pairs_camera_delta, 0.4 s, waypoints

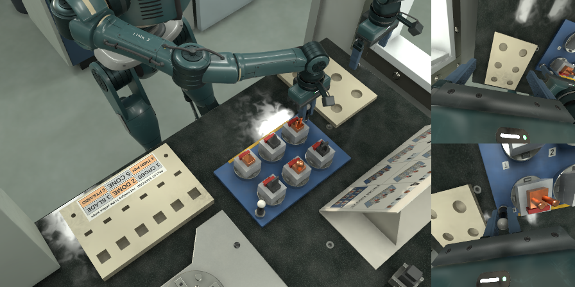R 251 -86 1264, 7 59 81, -79 53 -31, 18. L 405 -241 1205, 3 53 85, -76 56 -33, 110. Base. Camera 1085, -2 -53 -85

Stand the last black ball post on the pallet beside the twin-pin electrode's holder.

R: position x=+0 y=+0 z=+1 rotation rx=+0.0 ry=+0.0 rz=-0.1 grip=+14 | L: position x=+0 y=+0 z=+0 rotation rx=+0.1 ry=+0.0 rz=+0.0 | base forward=+0 left=+0 turn_left=+0.0
